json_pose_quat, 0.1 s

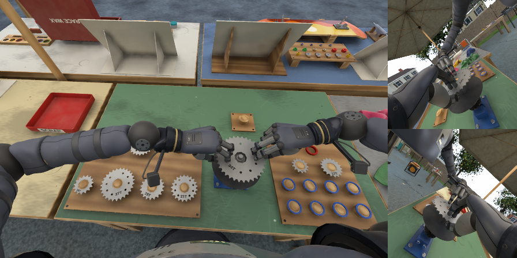R 329 -212 171, 2 57 -82, -4 82 56, 15, tips 16 32 124, 23 61 125, 6 63 124, -10 43 56, -22 42 51. L 331 -102 171, -1 -57 -82, 7 82 -57, 15, tips 15 -30 124, 23 -59 124, 6 -60 124, -10 -43 56, -22 -42 51. Base. Head -5 55. Camera 123 -6 621, 57 -5 -82, -8 -100 0
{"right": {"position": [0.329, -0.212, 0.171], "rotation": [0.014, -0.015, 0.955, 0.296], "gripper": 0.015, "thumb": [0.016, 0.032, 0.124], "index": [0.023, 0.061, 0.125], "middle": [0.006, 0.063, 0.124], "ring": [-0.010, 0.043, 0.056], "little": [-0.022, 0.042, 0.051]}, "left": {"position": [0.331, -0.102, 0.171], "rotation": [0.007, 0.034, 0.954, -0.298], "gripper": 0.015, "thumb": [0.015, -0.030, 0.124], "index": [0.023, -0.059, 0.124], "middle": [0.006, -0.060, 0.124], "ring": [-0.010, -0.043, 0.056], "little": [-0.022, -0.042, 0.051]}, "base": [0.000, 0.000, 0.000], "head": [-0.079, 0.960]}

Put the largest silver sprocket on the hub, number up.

{"right": {"position": [0.329, -0.211, 0.168], "rotation": [0.015, -0.016, 0.956, 0.293], "gripper": 0.000, "thumb": [0.015, 0.043, 0.121], "index": [0.023, 0.060, 0.124], "middle": [0.006, 0.059, 0.123], "ring": [-0.010, 0.043, 0.055], "little": [-0.021, 0.042, 0.051]}, "left": {"position": [0.331, -0.101, 0.168], "rotation": [0.007, 0.034, 0.955, -0.294], "gripper": 0.000, "thumb": [0.015, -0.042, 0.120], "index": [0.022, -0.056, 0.123], "middle": [0.007, -0.058, 0.124], "ring": [-0.010, -0.044, 0.056], "little": [-0.021, -0.041, 0.051]}}
